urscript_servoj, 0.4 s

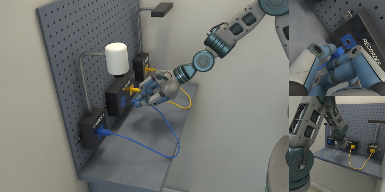R joints 79 -74 21 123 -24 -17 67, 616 -84 929, 78 31 -54, 37 -93 1, 13, tips 0 -15 162, -14 0 131, 0 17 160, 23 0 97. Torso joints 536. Base. Camera 208 717 1464, 38 -78 -50, -91 -40 -7
servoj([1.3856, -1.2871, 0.3695, 2.1527, -0.4136, -0.2966, 1.1611])
rq_move(235)
set_thumb([0.000, -0.015, 0.162])
set_index([-0.014, 0.000, 0.131])
set_middle([0.000, 0.017, 0.160])
set_ring([0.023, 0.000, 0.097])
set_torso([0.536])
set_base([0.000, 0.000, 0.0000])

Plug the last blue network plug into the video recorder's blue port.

servoj([1.3742, -1.2783, 0.3789, 2.1378, -0.4113, -0.2928, 1.1671])
rq_move(254)
set_thumb([0.000, -0.008, 0.159])
set_index([-0.017, 0.000, 0.129])
set_middle([0.000, 0.009, 0.157])
set_ring([0.023, 0.000, 0.099])
set_base([0.000, 0.000, -0.0002])
